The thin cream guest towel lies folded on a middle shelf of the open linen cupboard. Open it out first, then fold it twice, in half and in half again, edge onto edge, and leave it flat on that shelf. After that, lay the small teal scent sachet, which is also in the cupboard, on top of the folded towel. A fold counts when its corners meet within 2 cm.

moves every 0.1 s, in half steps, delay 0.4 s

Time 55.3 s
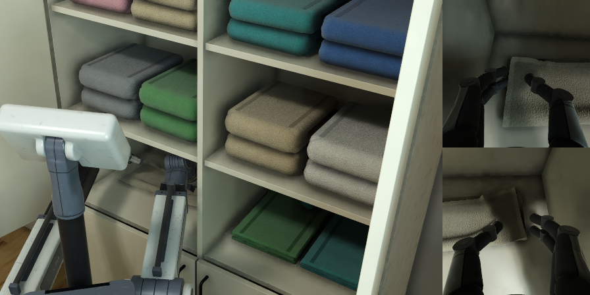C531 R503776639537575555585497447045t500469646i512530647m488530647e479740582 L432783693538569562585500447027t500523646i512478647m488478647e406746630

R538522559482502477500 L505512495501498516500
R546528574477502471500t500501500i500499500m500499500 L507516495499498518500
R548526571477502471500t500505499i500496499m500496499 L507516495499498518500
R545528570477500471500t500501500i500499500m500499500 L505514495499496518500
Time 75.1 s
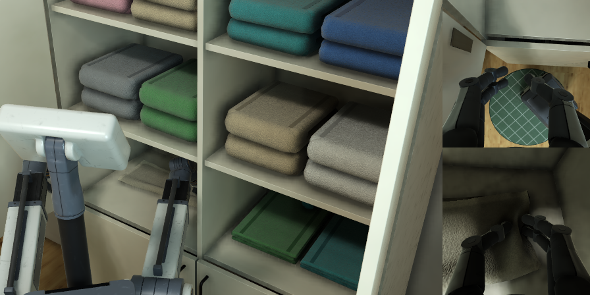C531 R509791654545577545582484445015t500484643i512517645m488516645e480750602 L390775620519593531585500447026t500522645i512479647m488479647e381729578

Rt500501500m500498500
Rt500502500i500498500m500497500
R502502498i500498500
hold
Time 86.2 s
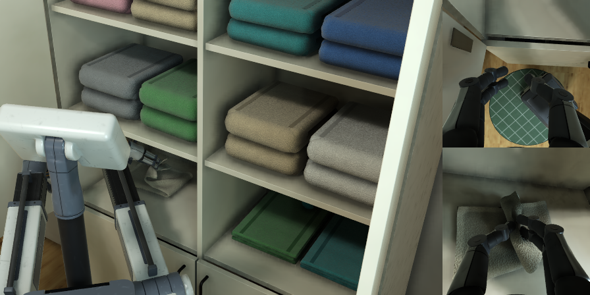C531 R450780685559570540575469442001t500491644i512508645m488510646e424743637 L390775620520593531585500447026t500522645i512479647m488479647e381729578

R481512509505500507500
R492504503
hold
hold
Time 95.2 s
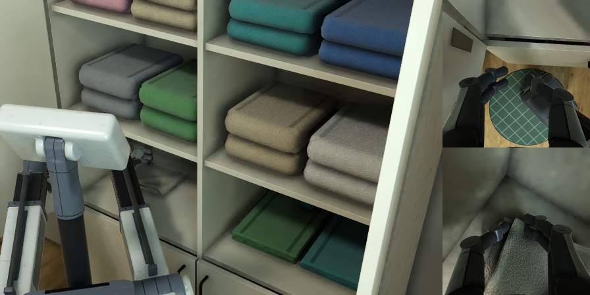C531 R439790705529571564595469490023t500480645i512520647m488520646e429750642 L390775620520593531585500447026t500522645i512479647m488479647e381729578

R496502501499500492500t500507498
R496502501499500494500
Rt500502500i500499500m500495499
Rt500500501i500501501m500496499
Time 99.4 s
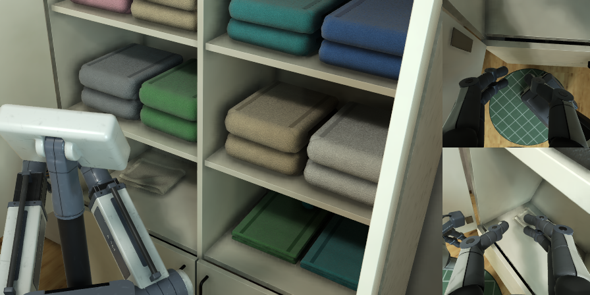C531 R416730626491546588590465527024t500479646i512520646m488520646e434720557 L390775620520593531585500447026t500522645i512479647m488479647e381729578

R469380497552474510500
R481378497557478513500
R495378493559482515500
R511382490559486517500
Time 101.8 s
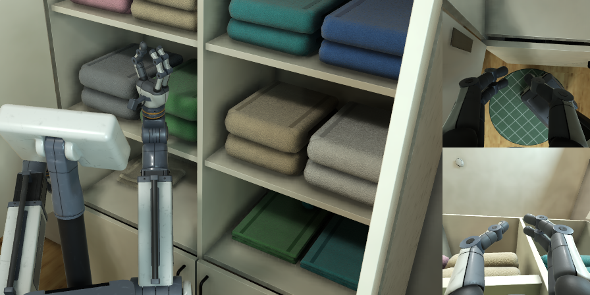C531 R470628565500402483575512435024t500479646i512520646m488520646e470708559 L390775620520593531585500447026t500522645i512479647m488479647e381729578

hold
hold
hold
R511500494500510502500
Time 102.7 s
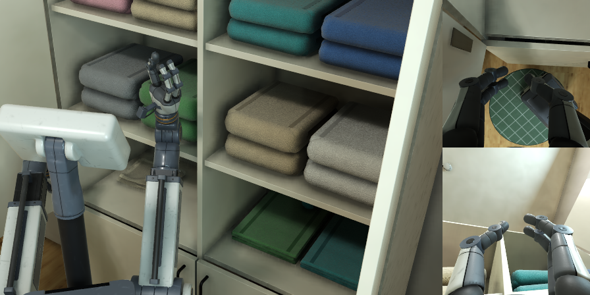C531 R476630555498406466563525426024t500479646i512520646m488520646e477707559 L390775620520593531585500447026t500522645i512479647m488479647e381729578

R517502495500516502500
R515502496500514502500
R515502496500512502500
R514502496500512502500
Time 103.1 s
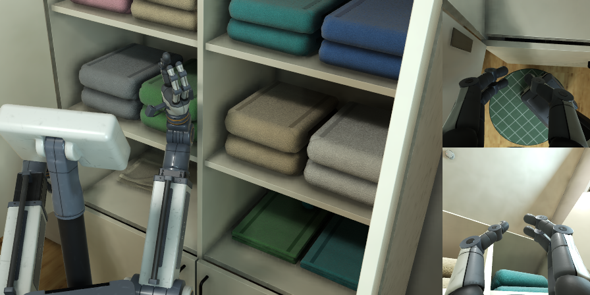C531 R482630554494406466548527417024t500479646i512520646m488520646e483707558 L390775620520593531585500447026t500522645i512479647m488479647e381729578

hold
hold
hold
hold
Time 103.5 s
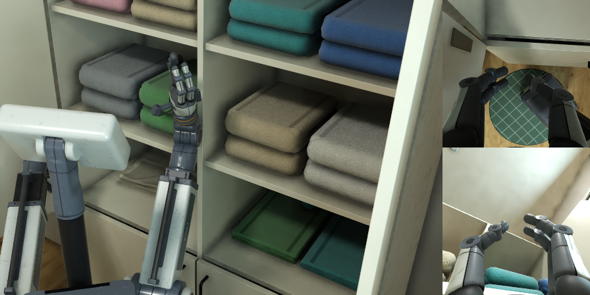C531 R486630553492406466539528412024t500479646i512520646m488520646e487707557 L390775620520593531585500447026t500522645i512479647m488479647e381729578

R509502494500508502500
R517502493500516502500
R523500492500520502500
R525500490500520502500
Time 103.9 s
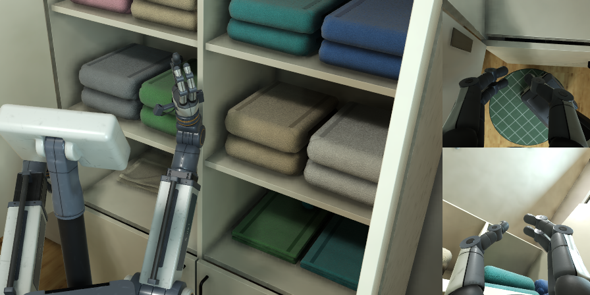C531 R487630553491406467536528411024t500479646i512520646m488520646e488707557 L390775620520593531585500447026t500522645i512479647m488479647e381729578

R524502488503522504500
R526502488503522504500
R528502487500524502500
R535502480500524502500
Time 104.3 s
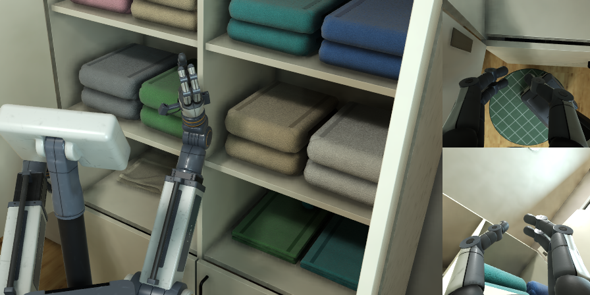C531 R490630552489406468525529408024t500479646i512520646m488520646e491707556 L390775620520593531585500447026t500522645i512479647m488479647e381729578

R551504466505520505500
R569506449509518509500
R582510432514516510500
R590516419516516512500
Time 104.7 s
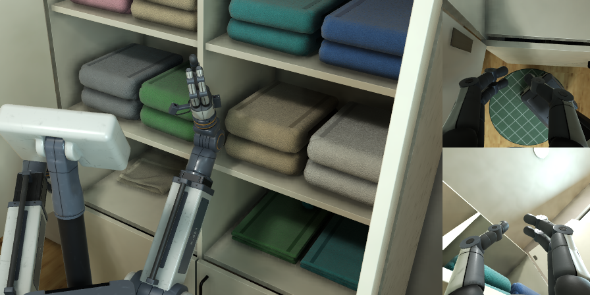C531 R496630550485406469509530405024t500479646i512520646m488520646e497707554 L390775620520593531585500447026t500522645i512479647m488479647e381729578

R593520408516516512500
R592526402516518510500
R590534403514518510500
R588542405514518512500t500496500i500504500m500505500
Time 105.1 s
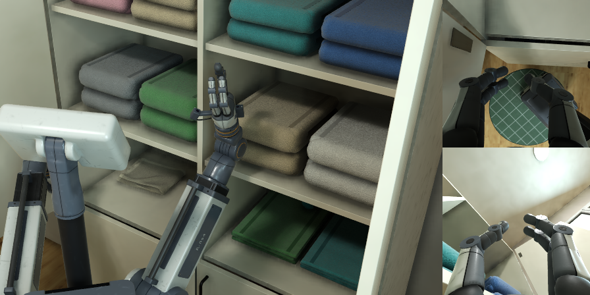C531 R511631538485407465494536407024t500479646i512520646m488520646e508707547 L390775620520593531585500447026t500522645i512479647m488479647e381729578

R589552411512520512500t500487500i500512500m500513500
R590560417508520513500t500484500i500516500m500516500
R591570423508518515500
R588578429509516517500i500507500m500507500
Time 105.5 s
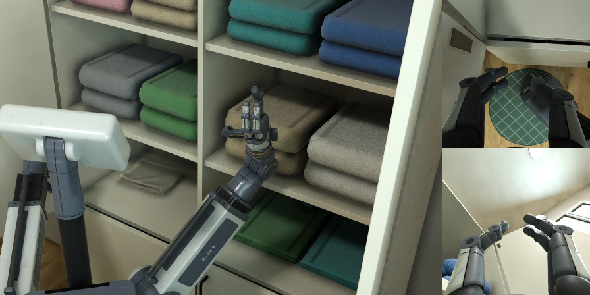C531 R530637518486410458479544413025t500479646i512521646m488520646e522709536 L390775620520593531585500447026t500522645i512479647m488479647e381729578

R585588438509516519500
R582596444511514518500
R576604458515512518500
R568612471519510519500
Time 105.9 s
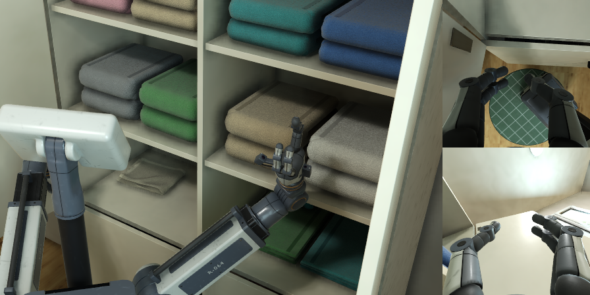C531 R549649501488411455463546419055t500463646i512535646m488535647e536718524 L390775620520593531585500447026t500522645i512479647m488479647e381729578

R559618487524508521500
R551622502526506522500
R544624519528506524500
R538624533528504526500
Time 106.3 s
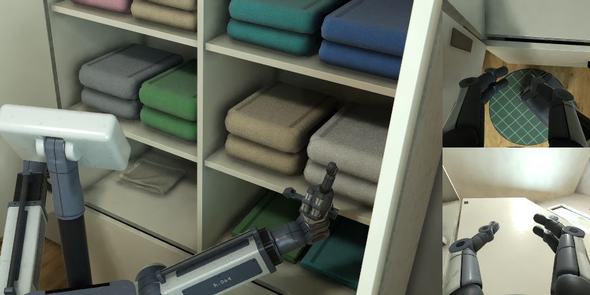C531 R566670491494414449449546428057t500462646i512537646m488537647e546732517 L390775620520593531585500447026t500522645i512479647m488479647e381729578

R532620548527502532500
R526616559528500536500
R523608571527494540500
R523598583523488545500
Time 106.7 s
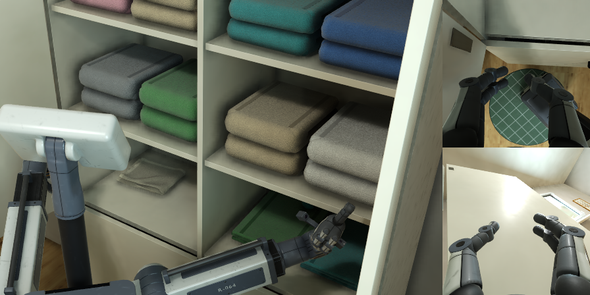C531 R577696492505424435437548439058t500462646i512537646m488537647e551747524 L390775620519593531585500447026t500522645i512479647m488479647e381729578

R523586594522480547500
R522576602520474549500
R521566606518470550500
R517558609516466548500
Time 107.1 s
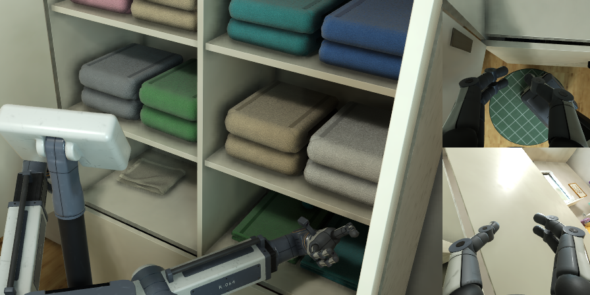C531 R584720506525442423426540446058t500462646i512537646m488537647e547758539 L390775620519593531585500447026t500522645i512479647m488479647e381729578

R516552611515464546500
R514550615516464548500
R511548618516466548500
R507546618515466546500
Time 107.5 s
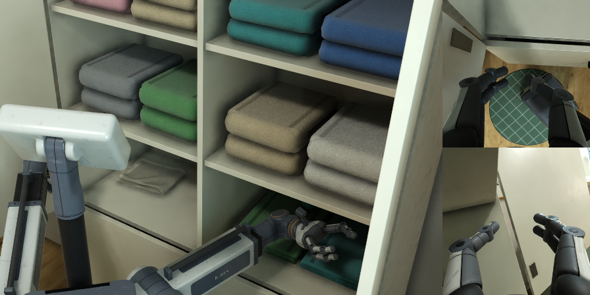C531 R589736528557467425426521436058t500462646i512537646m488537647e537760556 L390775620519593531585500447026t500522645i512479647m488479647e381729578

R503548619513466546500
R499548620511466545500
R495546620511466545500
R493546619511468543500
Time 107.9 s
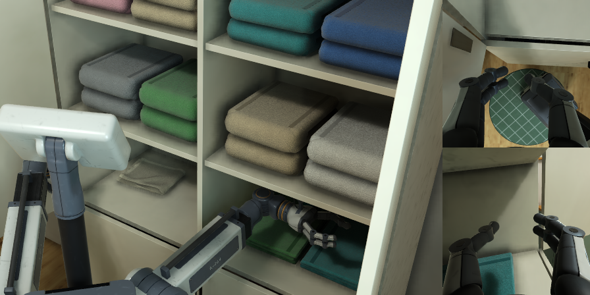C531 R592748553580499440440505420058t500462646i512537646m488537647e529754569 L390775620519593531585500447026t500522645i512479647m488479647e381729578

R491546619511468543500
R488548617511468541500
R484546616510468539500
R481542612510470537500
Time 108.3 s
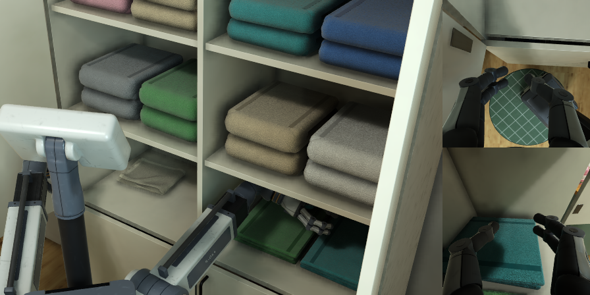C531 R592758580587531462461496408058t500462646i512537646m488537647e525747581 L390775620519593531585500447026t500522645i512479647m488479647e381729578

R479536600510474535500
R480530588511476529500
R483524572510480523500
R485518557507484519500
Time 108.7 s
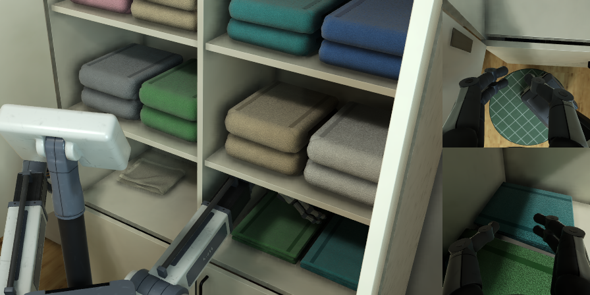C531 R589769605581557484485494401058t500462646i512537646m488537647e527741593 L390775620519593531585500447026t500522645i512479647m488479647e381729578

R491510532504490512500
R496504511
hold
hold
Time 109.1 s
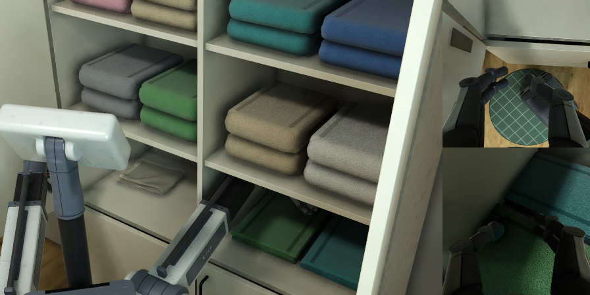C531 R584775624569572500501499400058t500462646i512537646m488537647e530738602 L390775620519593531585500447026t500522645i512479647m488479647e381729578

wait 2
R506506509501494506500t500502500i500499500m500499500
R511510520502486514500t500505499i500496500m500496500
R510514523501484518500t500501500i500499500m500499500
R505516517499488520500t500505499i500496499m500495499
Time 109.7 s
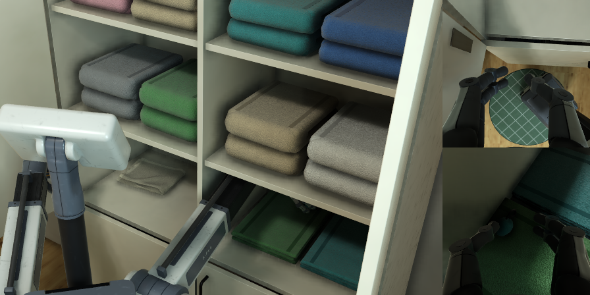C531 R583776627567575503504500400058t500462646i512537646m488537647e531737604 L390775620519593531585500447026t500522645i512479647m488479647e381729578

R504520510497490521500t500500501i500499500m500499500
R501520506497492521500t500504500i500497500m500497500
R501520504499496516500t500499500i500500501m500500501
R500520502500498512500
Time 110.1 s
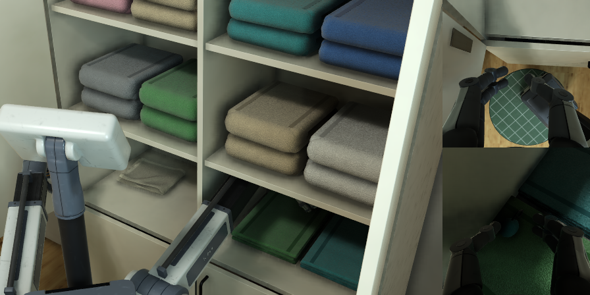C531 R585778630560580508512501401053t500465645i512535646m488535647e536736605 L390775620519593531585500447026t500522645i512479647m488479647e381729578

Rm500501500
Rt500504500i500496500m500496500
R498510500i500495499m500496500
R498510500500500500500t500505500i500495500
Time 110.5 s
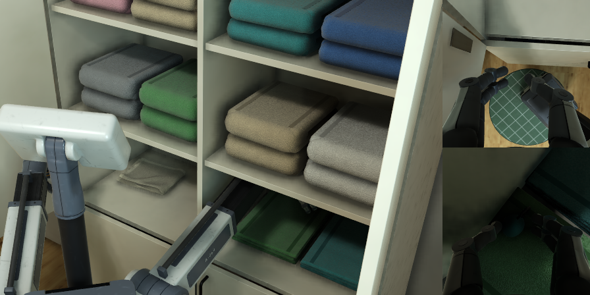C531 R585782633548587509517501401048t500467645i512533646m488532647e543736607 L390775620519593531585500447026t500522645i512479647m488479647e381729578

Rt500505500i500495500m500496501
Rt500505500i500495500m500496501
Rt500505500i500495500
Rt500505500i500495500m500501500
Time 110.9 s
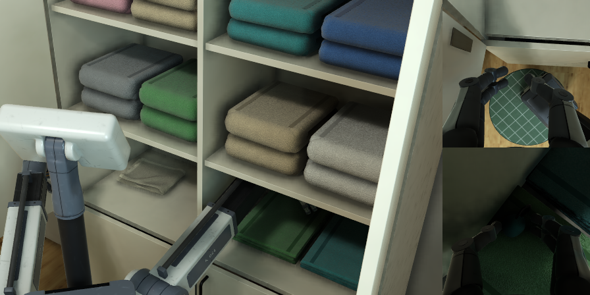C531 R585782632546589509517501402046t500468645i512531647m488532646e544735607 L390775620520593531585500447026t500522645i512479647m488479647e381729578

Rt500501500i500499500m500499500
Rt500505499i500496499m500495500
Rt500509497i500493498m500491499
Rt500510497i500491498m500490499
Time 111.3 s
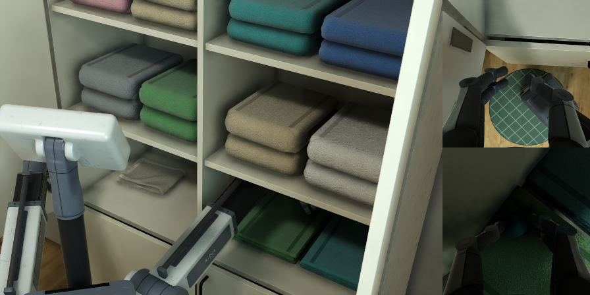C531 R585782632546589508518500402038t500473645i512526647m488531646e544735607 L390775620520593531585500447026t500522645i512479647m488479647e381729578

Rt500510497i500490497m500490499
Rt500504499i500492498m500498500
Rm500502501
hold
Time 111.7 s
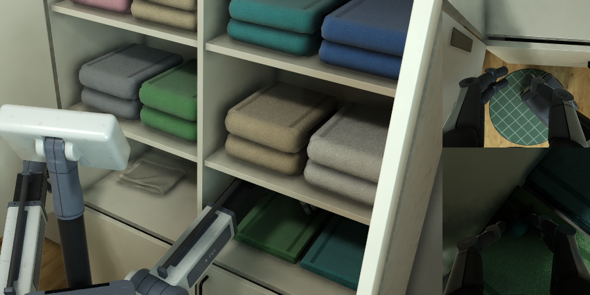C531 R585782632546589508518500402036t500475645i512525647m488531646e544736607 L390775620520593531585500447026t500522645i512479647m488479647e381729578

R498506500
R497494496503502493500
R499482492504504485500
R498474486504506475500m500498500
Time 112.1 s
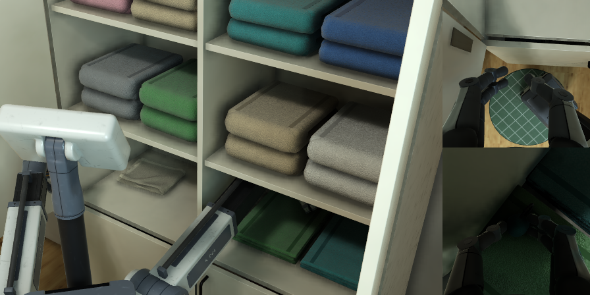C531 R585782632546589508518500402031t500477645i512525647m488525645e544736607 L390775620520593531585500447026t500522645i512479647m488479647e381729578

R495474481505510471500m500498500
R493476469504516471500t500503500i500494499
R492478463500520476500
R496486472500514486500i500494498
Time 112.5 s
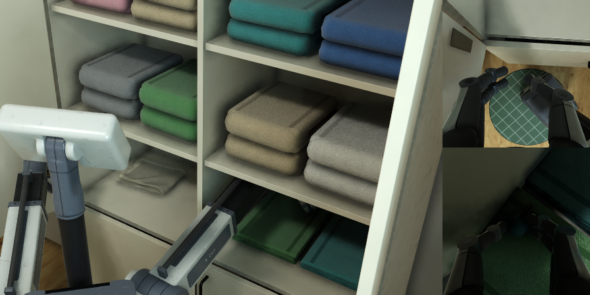C531 R585781632550586509516501401032t500477645i512525647m488527646e542735606 L390775620519593531585500447026t500522645i512479647m488479647e381729578

Rt500504499i500493498m500499500
R500500498500502498500
hold
hold
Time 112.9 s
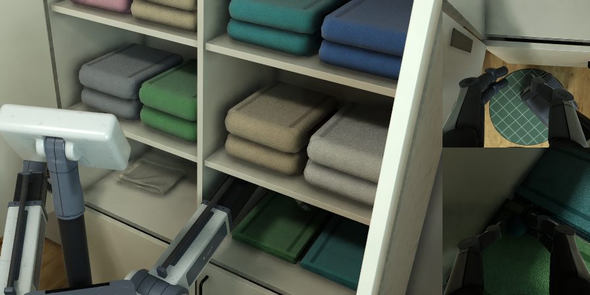C531 R585775626566575504506500400031t500476645i512524647m488525646e532737602 L390775620519593531585500447026t500522645i512479647m488479647e381729578

hold
hold
R500504498
hold
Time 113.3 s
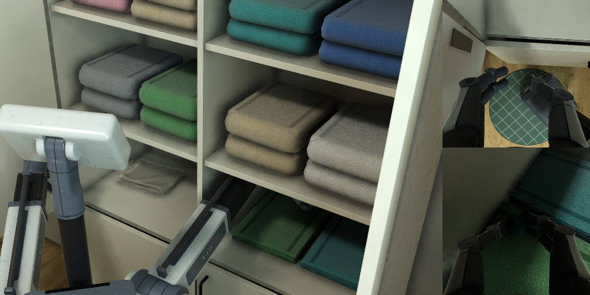C531 R585774625568573502503500400031t500476645i512524647m488524646e531737602 L390775620519593531585500447026t500522645i512479647m488479647e381729578

hold
hold
R508490460496510488500
R520478420492522477500
R523466391489528469500
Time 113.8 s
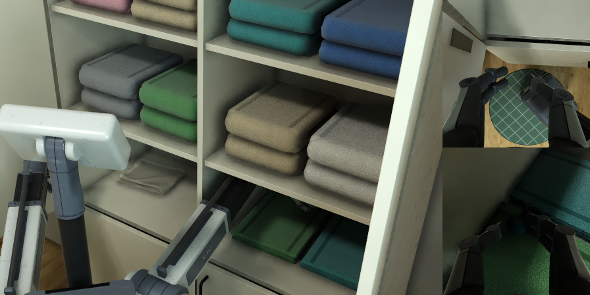C531 R585775625568573502503500400030t500476645i512524647m488524646e531738602 L390775620519593531585500447026t500522645i512479647m488479647e381729578

R522460383488532465500t500505499m500499500
R517454378490532461500
R515454376489532459500
R511454375489534457500t500506498i500492498
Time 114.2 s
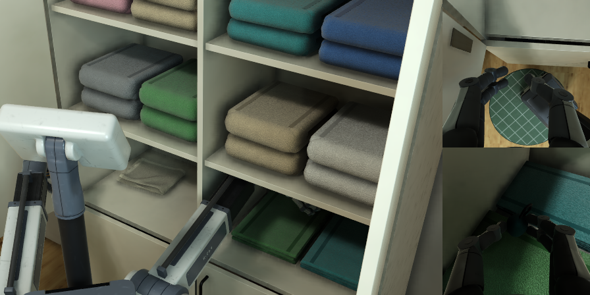C531 R588771614575565493493497400030t500477645i512524647m488524646e530739599 L390775620519593531585500447026t500522645i512479647m488479647e381729578

R509454377489534457500t500507498i500491498m500498499
R507454377489534455500m500497499
R503456376489534455500t500508497i500490497m500496499
R499456377489534453500t500509497i500489497
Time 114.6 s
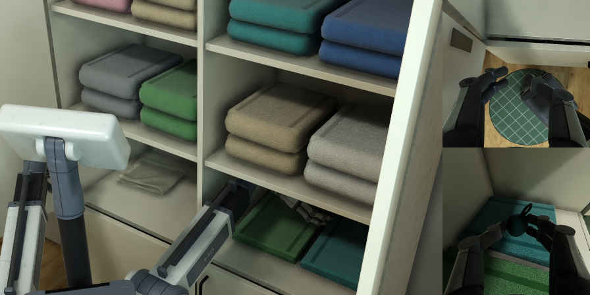C531 R592761588586541470470495405030t500477645i512524647m488524646e527742587 L390775620519593531585500447026t500522645i512479647m488479647e381729578

R495454377486534452500t500510497m500496499
R491454378484534452500i500488497
R487454379485536454500
R485452381484538452500
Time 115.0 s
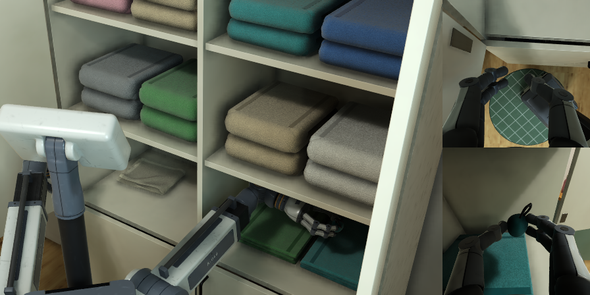C531 R593750561584510447447502415028t500478645i512523647m488523645e527749575 L390775620519593531585500447026t500522645i512479647m488479647e381729578

R484450385484536452500
R480444390484534450500
R477434392482532450500
R476424399480526451500
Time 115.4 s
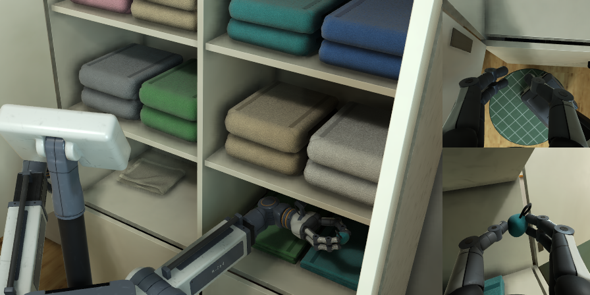C531 R590739535566477429430515430027t500479645i512523647m488522645e531757563 L390775620520593531585500447026t500522645i512479647m488479647e381729578

R475414405480518452500
R472402415477510455500
R472392427475506459500
R471386442474502466500
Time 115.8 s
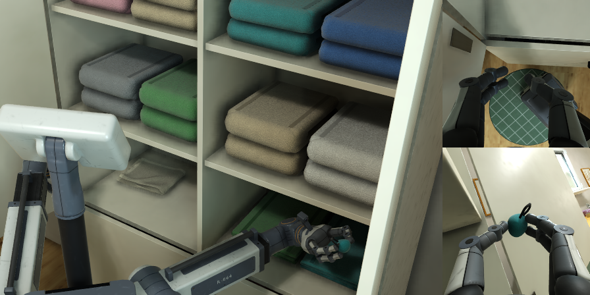C531 R586726512535449421424534445026t500479645i512522647m488522645e542760549 L390775620520593531585500447026t500522645i512479647m488479647e381729578

R468382452473498470500
R460378468472494474500
R452378481474492476500
R445380501476492479500t500509497i500488496m500496499
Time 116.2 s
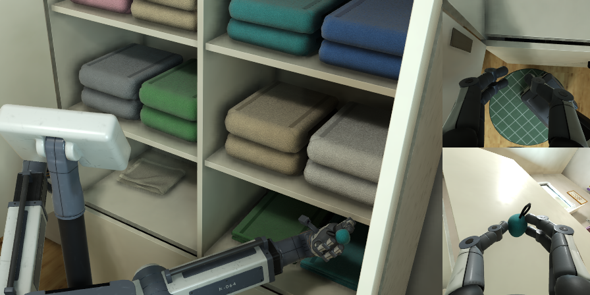C531 R580703495510430429433548443026t500479645i512522647m488522645e550753532 L390775620519593531585500447026t500522645i512479647m488479647e381729578

R438384516479490481500
R430392531483488482500
R424400542487486482500
R418410556489486483500
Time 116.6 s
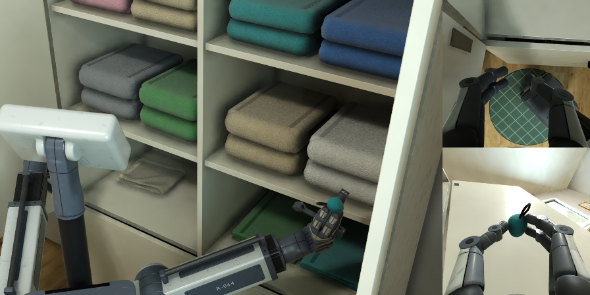C531 R571677490497417444445548432026t500479645i512522647m488522645e550740520 L390775620519593531585500447026t500522645i512479647m488479647e381729578

R413418564491484483500
R410426571494480485500
R409434577494480487500
R410444583492480489500
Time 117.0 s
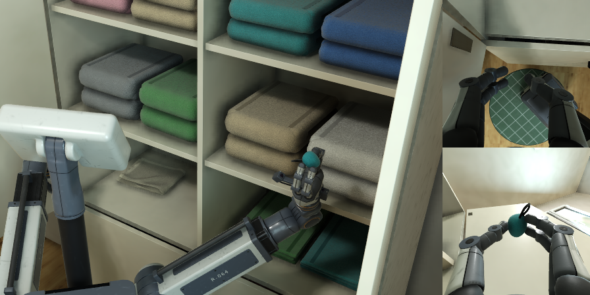C531 R556655497490412453458546422025t500479645i512522646m488521645e543725520 L390775620519593531585500447026t500522645i512479647m488479647e381729578

R411454589488478490500
R410464593486476488500
R408472596484472486500
R406478596484472486500
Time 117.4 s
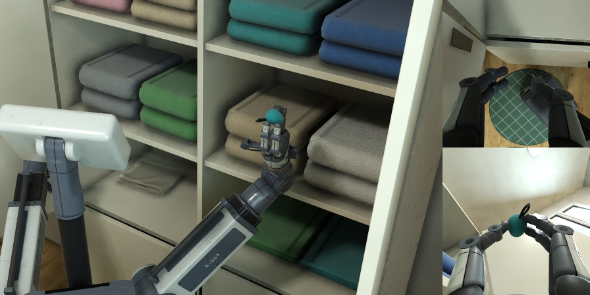C531 R537639512487411455473546416025t500479645i512522646m488521645e530712530 L390775620519593531585500447026t500522645i512479647m488479647e381729578

R405484590482474487500
R409490579482480487500
R421496561484484486500
R451498536
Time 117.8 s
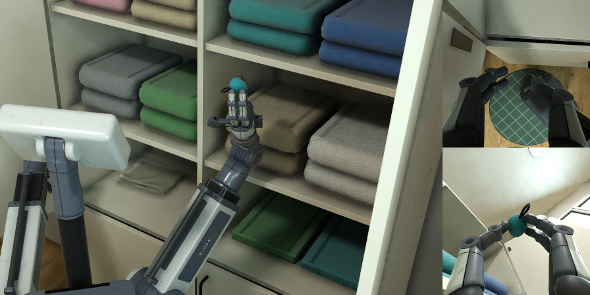C531 R518632532487409461494540409025t500479645i512522646m488521645e515707542 L390775620519593531585500447026t500522645i512479647m488479647e381729578

R482500513495496495500
R498502500t500508498i500489497m500499500
Rt500506498i500491497
hold
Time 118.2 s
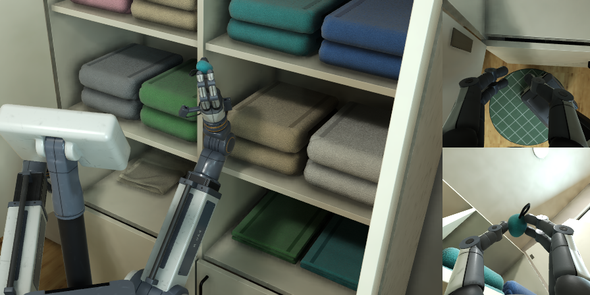C531 R500629547484406469510530405025t500479645i512522646m488521645e502706551 L390775620519593531585500447026t500522645i512479647m488479647e381729578

Rm500499500
hold
hold
hold
